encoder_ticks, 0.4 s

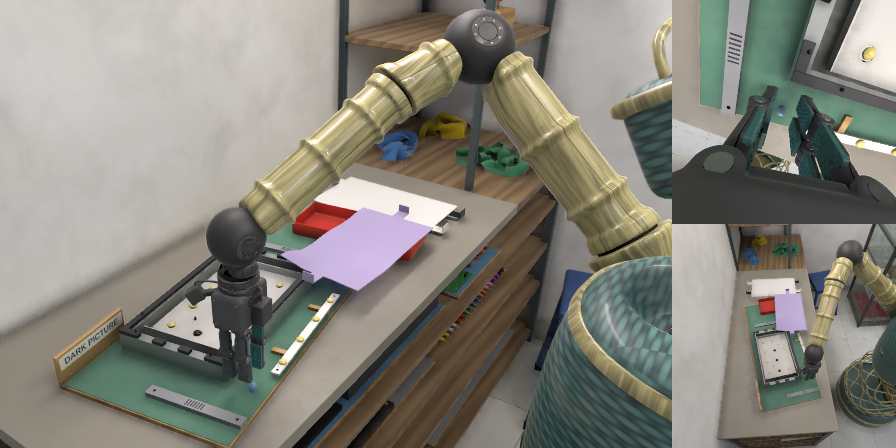R joints 135 6 53 104 -47 -57 57, 629 135 65, 1 1 -100, 21 -98 0, 26. Torso joints 433. Camera 29 712 741, 52 -72 -46, -80 -59 1
3579,2120,2647,3235,1518,1394,2698,26,433

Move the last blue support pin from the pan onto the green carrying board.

3564,2126,2658,3152,1536,1330,2640,30,435
